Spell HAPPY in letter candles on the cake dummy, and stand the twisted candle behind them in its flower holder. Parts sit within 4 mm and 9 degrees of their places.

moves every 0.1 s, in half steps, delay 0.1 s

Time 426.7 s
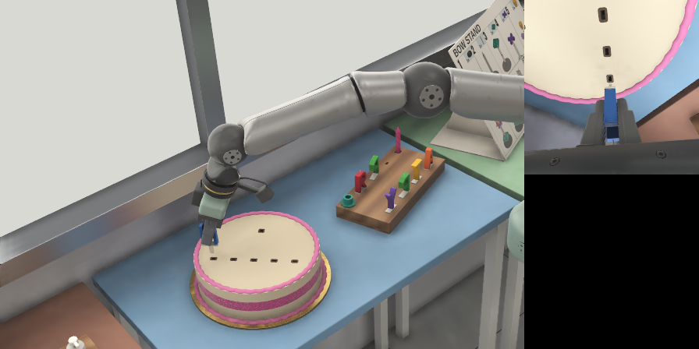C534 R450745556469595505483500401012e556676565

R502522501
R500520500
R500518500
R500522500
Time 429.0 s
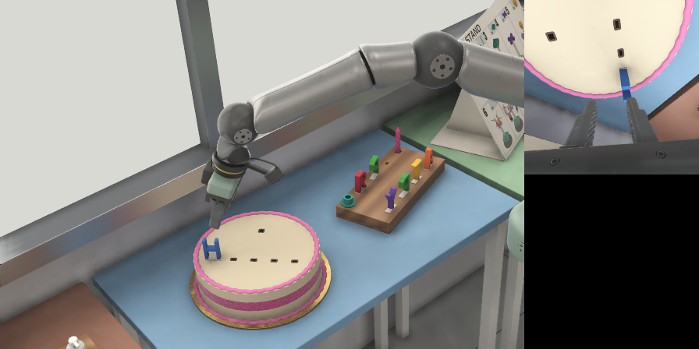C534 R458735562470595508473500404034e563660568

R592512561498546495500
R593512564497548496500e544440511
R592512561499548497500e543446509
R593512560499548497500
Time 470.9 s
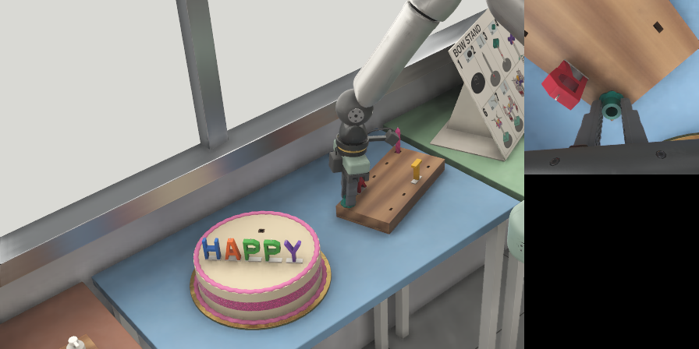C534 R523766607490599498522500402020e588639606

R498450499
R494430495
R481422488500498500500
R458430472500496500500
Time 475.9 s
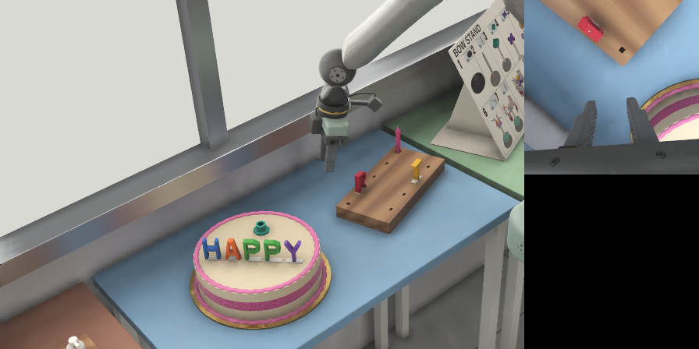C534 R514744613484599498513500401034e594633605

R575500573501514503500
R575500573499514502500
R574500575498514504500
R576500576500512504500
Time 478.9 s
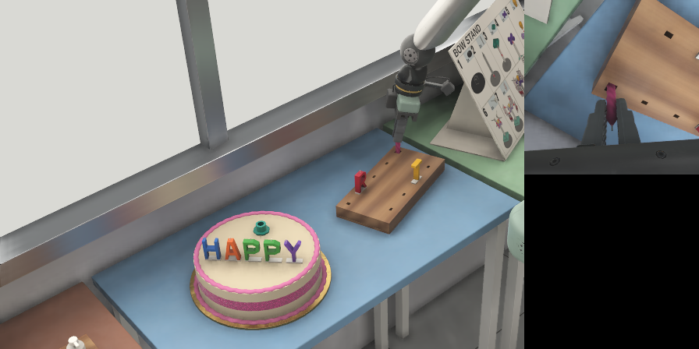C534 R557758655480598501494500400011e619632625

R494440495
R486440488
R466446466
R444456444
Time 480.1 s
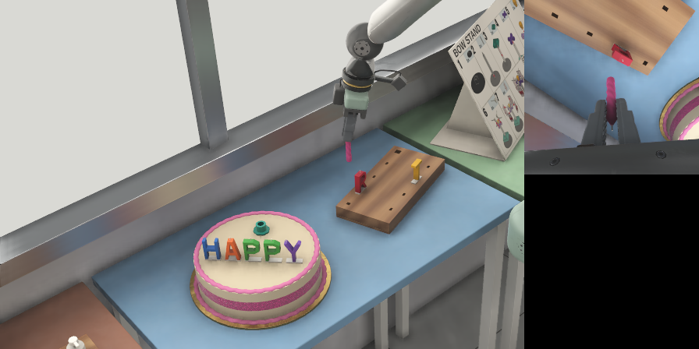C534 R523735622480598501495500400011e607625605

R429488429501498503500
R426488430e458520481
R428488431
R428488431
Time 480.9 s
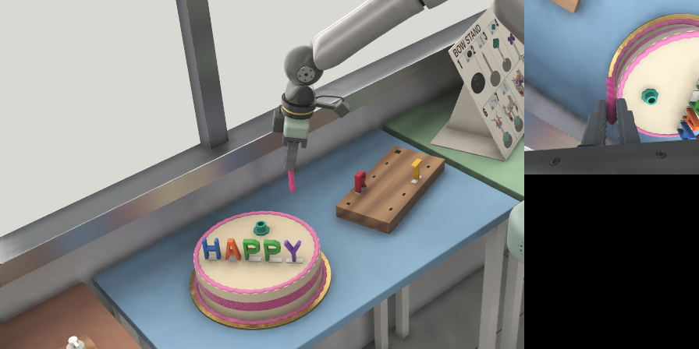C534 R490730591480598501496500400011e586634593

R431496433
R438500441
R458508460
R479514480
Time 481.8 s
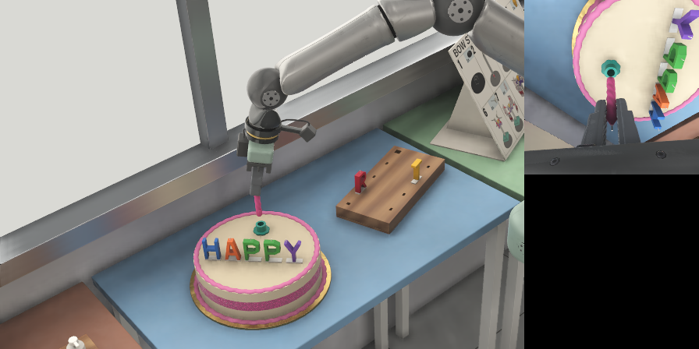C534 R475731575479598501496500400011e573646583

R500504500
R500508500
R500510500
R501510498
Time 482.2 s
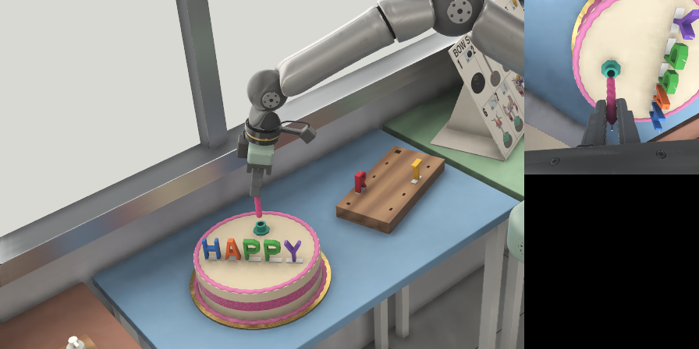C534 R475732575479598501496500400011e572647583

R501510498
R500510500
R499510502
R500510500
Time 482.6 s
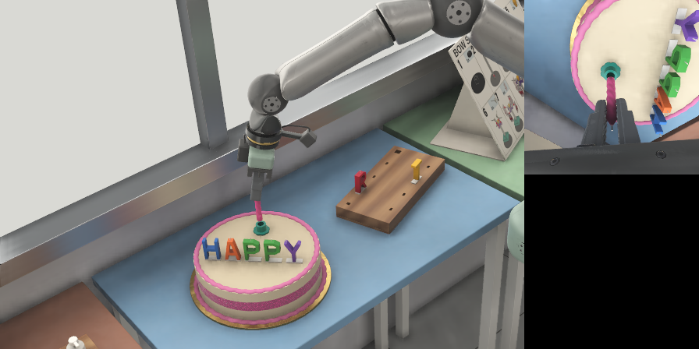C534 R475734575479598501496500400011e572647583

R500510500
R500510500
R500510500
R500510500
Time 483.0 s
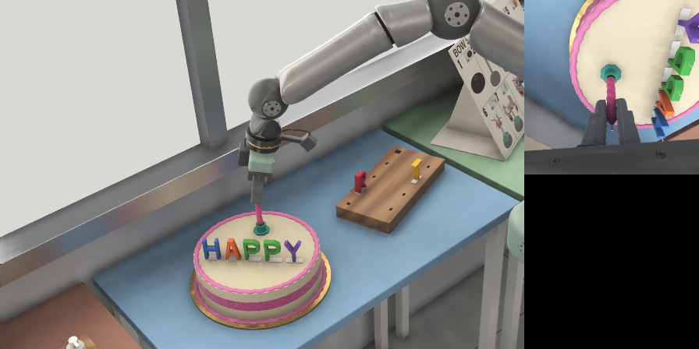C534 R475737575479598501496500400011e571648583

R500510500
R500510500
R500512500
R500514500
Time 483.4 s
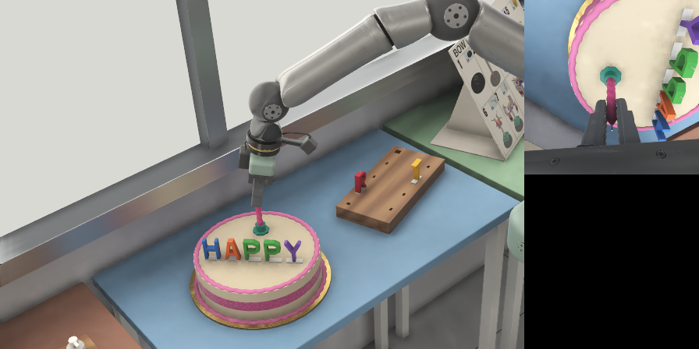C534 R475738575479598501496500400011e571649583

R500516500
R500516500
hold
hold
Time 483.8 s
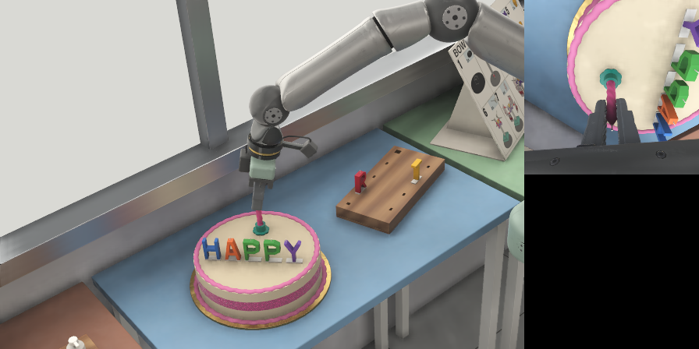C534 R475740575479598501496500400011e570649583

hold
R500500500
hold
hold
hold
R500500500500500500523
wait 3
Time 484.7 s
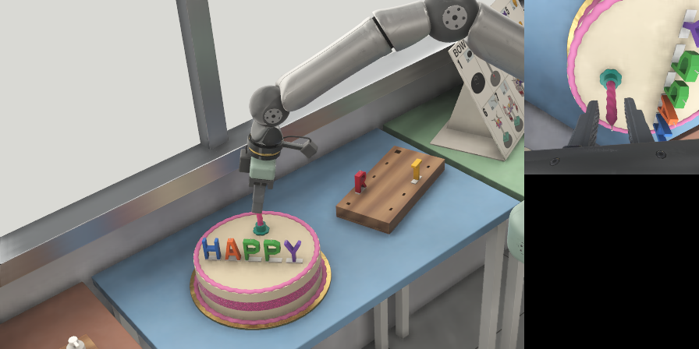C534 R475740575479598501496500400034e570649583

R498494499
R500476500
R502456501
R504436500
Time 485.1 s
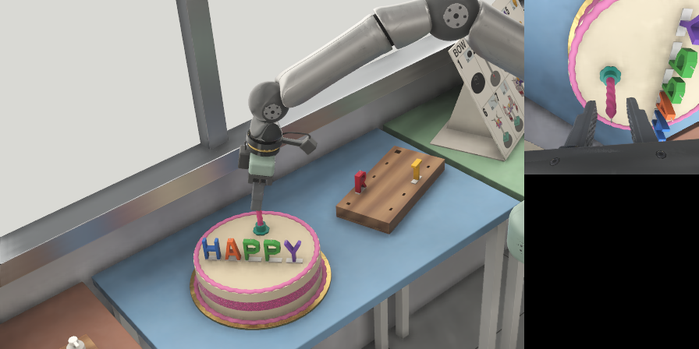C534 R475737575479598501496500400034e571649583

R514428498
R534432500
R552446500
R558464497
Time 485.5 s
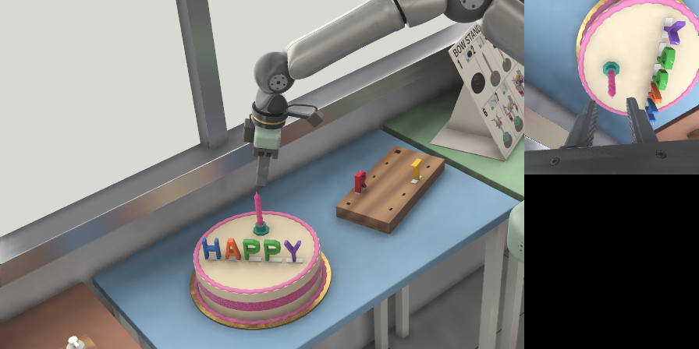C534 R480722575479598501496500400034e577641583

R554480496
R539492498
R525498500
hold
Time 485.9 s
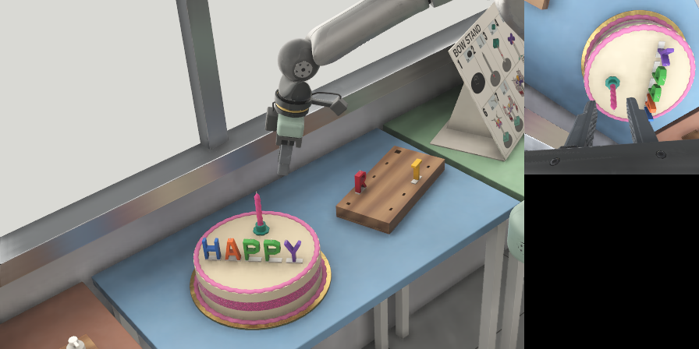C534 R490718574479598501496500400034e587631583

hold
hold
hold
hold
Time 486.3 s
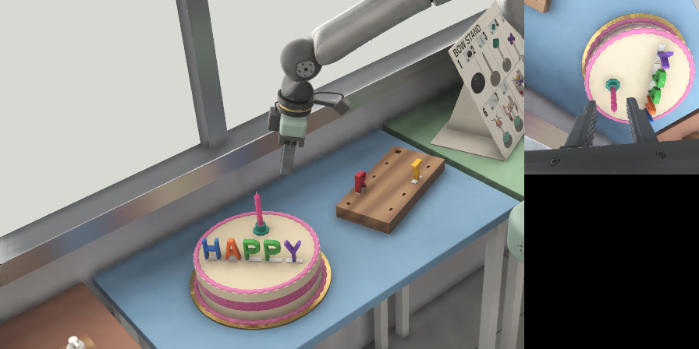C534 R491718574479598501496500400034e588630583

hold
hold
hold
hold
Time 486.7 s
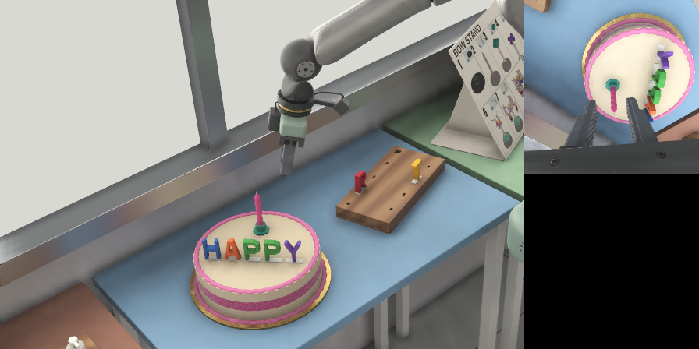C534 R491718574479598501496500400034e588630583

hold
hold
hold
hold
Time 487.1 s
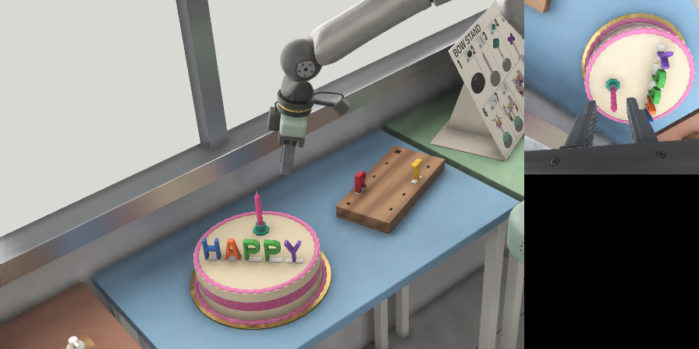C534 R491718574479598501496500400034e588630583

done
